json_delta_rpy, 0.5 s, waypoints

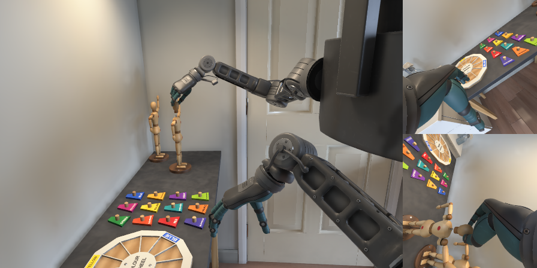R 392 -683 327, 36 -49 -80, 81 58 1, 13, tips 15 28 124, 15 66 125, 6 45 62, -10 43 56. L 389 0 136, 0 -2 -100, -90 43 -1, 96, tips 15 12 123, 21 -106 124, 4 -106 125, -13 -107 122. Camera 607 481 524, -26 -92 -28, -96 28 -5

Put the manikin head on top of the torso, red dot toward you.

{"right": {"position": {"x": 1.9, "y": 1.8, "z": -8.1}, "rotation": {"roll": 1.1, "pitch": -0.2, "yaw": 0.0}, "grip": 0.00, "thumb": {"thumb_x": 1.9, "thumb_y": 19.7, "thumb_z": -6.0}, "index": {"index_x": 3.2, "index_y": -19.3, "index_z": -6.6}, "middle": {"middle_x": 0.0, "middle_y": 0.0, "middle_z": -0.1}, "ring": {"ring_x": 0.0, "ring_y": -0.4, "ring_z": 0.3}}, "left": {"position": {"x": 0.0, "y": -0.1, "z": 0.0}}}
